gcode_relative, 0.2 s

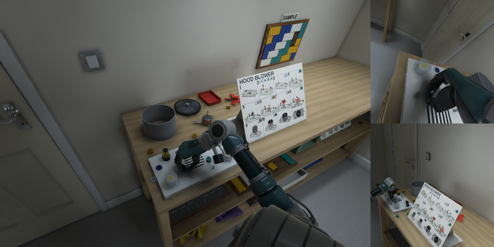R 399 -374 912, 4 5 -100, 75 66 6, 13, tips 15 32 124, 24 62 125, 7 60 125, -10 43 56, -22 42 51. Base. Head -46 40. Camera 110 -67 1493, 53 -55 -64, -72 -69 0

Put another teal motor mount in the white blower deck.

G91 G1 X0.0 Y0.0 Z0.0 A0.0 B0.0 C0.0 S0.0
M100 (thumb) -1.4 -8.5 2.5
M100 (index) 1.3 6.3 2.3
M100 (middle) 0.0 2.2 0.9
